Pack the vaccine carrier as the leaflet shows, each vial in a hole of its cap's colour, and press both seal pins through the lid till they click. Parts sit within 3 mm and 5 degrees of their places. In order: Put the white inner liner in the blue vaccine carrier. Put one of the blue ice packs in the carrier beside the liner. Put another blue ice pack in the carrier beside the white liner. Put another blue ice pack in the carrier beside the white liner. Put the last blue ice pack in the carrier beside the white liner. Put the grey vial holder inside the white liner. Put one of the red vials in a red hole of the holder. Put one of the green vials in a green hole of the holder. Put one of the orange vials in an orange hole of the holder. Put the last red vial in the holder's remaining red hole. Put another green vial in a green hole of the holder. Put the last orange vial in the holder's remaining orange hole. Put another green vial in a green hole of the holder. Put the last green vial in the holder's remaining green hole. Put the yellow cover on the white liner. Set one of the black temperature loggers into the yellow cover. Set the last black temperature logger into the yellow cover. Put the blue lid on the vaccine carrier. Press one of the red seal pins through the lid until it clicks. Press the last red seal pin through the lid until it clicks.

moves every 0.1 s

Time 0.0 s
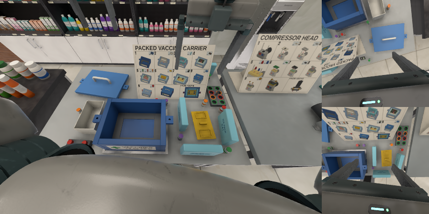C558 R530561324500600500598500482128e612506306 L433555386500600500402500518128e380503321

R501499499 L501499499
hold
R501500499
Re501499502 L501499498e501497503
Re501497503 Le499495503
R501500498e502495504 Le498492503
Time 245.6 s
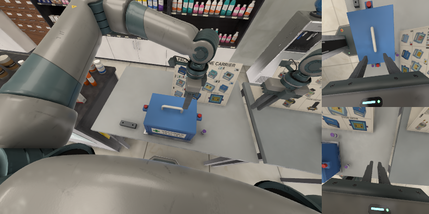C558 R621621322500600500597500476018e661539248 L529610324501600500520500598060e449530352

hold
hold
hold
hold
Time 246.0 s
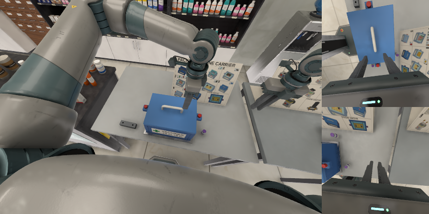C558 R621621322500600500597500476018e661539248 L529610324501600500520500598060e449530352

done
